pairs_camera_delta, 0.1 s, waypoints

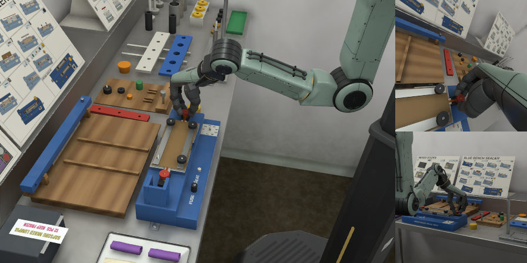R -38 -62 1251, -5 76 65, -64 -52 56, 11, tips 8 37 147, 31 62 149, 8 72 150, -14 52 67. Base. Camera 855, 4 -76 -65

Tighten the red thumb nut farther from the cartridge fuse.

position x=+2 y=-2 z=+2 rotation rx=+0.0 ry=+0.7 rz=+0.0 grip=-11 thumb thumb_x=+25 thumb_y=+26 thumb_z=-9 index index_x=-3 index_y=-9 index_z=-4 middle middle_x=-1 middle_y=-17 middle_z=-8 ring ring_x=+0 ring_y=-1 ring_z=+0 | base forward=+0 left=+0 turn_left=+0.0
